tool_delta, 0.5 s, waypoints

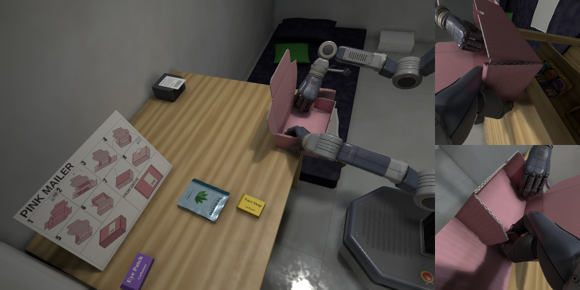R 264 813 859, -24 97 7, -42 -4 -91, 0, tips 20 43 122, 21 55 127, 5 52 125, -12 48 121, -27 47 109. L 168 814 651, -59 78 22, -36 -2 -93, 6, tips 12 -38 124, 20 -58 124, 4 -60 125, -13 -63 121, -28 -60 109. Base. Camera 1613, -10 76 65, 99 14 0

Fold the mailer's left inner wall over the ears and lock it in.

R505493518503503500501t501531482i498474488m500490495r501496498l500500500 L502503507503512502509t500505500i499495500m500495500r500495500l500495500 B500500500
